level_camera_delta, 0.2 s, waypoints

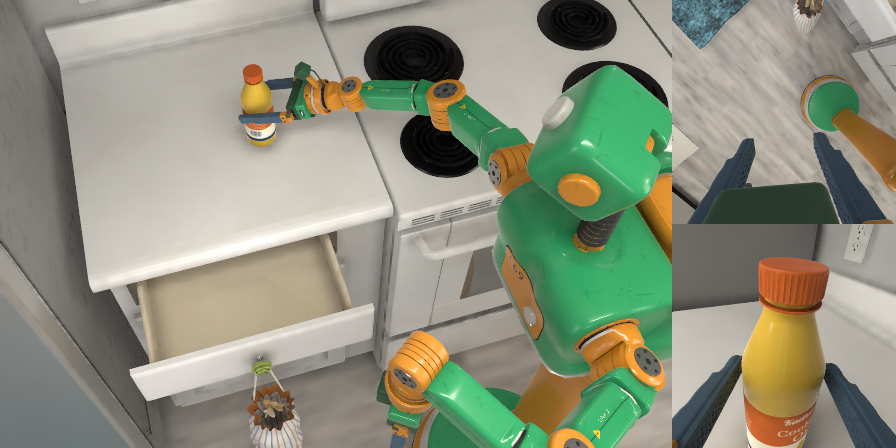R -186 1167 1053, -92 33 21, 23 1 97, 80. L 86 1029 331, 0 100 1, 32 0 95, 57. Camera 1450, -1 84 54, 100 1 0

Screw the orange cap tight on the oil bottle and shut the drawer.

R507499498 L500500500
